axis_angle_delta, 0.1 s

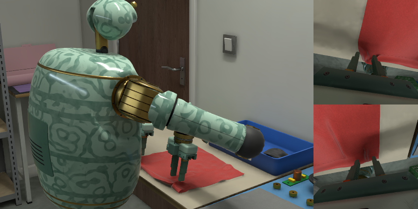R 290 -106 845, -19 1 -98, 0 -100 -1, 36. L 291 155 847, -17 -1 -99, 0 -100 1, 36. Base. Camera -488 -1200 1491, 52 81 -28, 84 -54 -2

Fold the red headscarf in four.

right position: 0.8 -0.3 3.2; rotation: 0.01 -1.00 0.00 2.6
left position: 0.6 0.3 3.1; rotation: -0.01 -1.00 -0.01 2.6
base: 0.0 0.0 0.0
